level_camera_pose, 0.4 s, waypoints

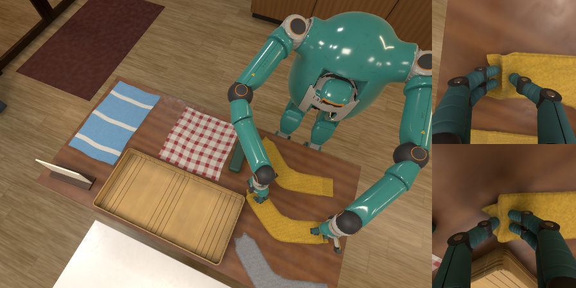R 166 1060 291, 1 100 0, 54 0 -84, 13, tips 0 -15 145, 12 14 146, -12 15 146. L 417 1060 129, 1 100 -2, -100 1 5, 15, tips 0 17 145, 12 -15 147, -12 -16 147. Base. Camera 1878, 0 90 44, 100 0 0
R542765323501600500554500416013t500500500i500500500m500500500 L604765282501600498400501505015t500500500i500500500m500500500 B500500500

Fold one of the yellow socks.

R542766321501600500554500416000t500508500i500493500m500495501 L603766282501600498400501505002t500494500i500509500m500508500
